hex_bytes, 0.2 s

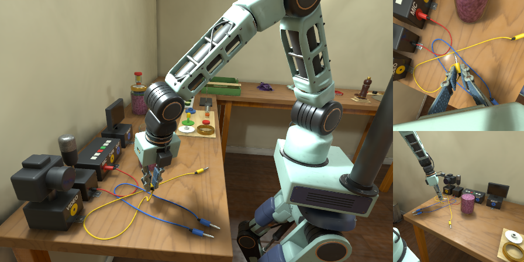R -107 412 515, -17 95 25, 83 0 56, 13. Base. Camera 489, 2 42 91, 100 -6 0

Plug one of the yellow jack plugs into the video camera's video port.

7E366A8118CE7FE538FFF800800800
